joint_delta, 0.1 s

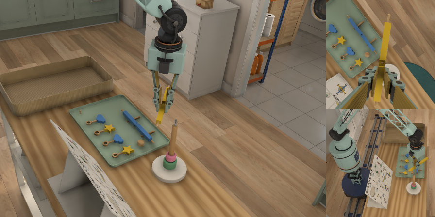R joints 19 38 94 1 47 115, 813 -259 249, 2 1 -100, 71 -70 1, 17. Torso joints 155. Camera 195 -1041 946, 51 64 -58, 82 -57 9

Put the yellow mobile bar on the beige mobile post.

R527482482488534611493
